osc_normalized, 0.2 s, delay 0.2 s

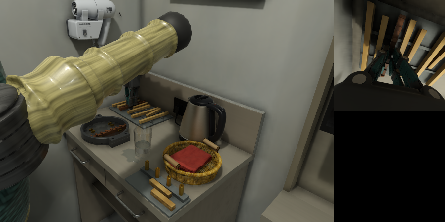R 843 139 46, 0 0 -100, -26 -97 0, 11. Base. Camera -60 -589 528, 79 45 -42, 51 -86 5

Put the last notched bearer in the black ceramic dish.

[-0.015, -0.031, 0.119, 0.000, 0.000, 0.000, 0.99, 0.000, 0.000, 0.000]
